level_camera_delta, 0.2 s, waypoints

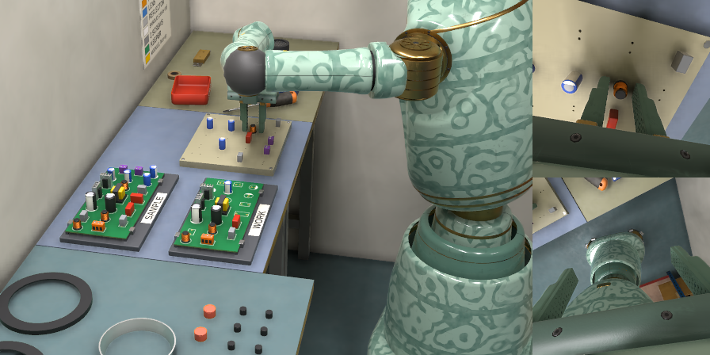R 173 652 2010, 0 100 0, 39 0 92, 110. L -22 937 1832, 0 100 0, 98 0 -18, 28. Base. Camera 953, 0 51 86, 100 -1 0

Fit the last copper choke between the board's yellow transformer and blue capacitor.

R500500500 L500501500500500500472 B500500500
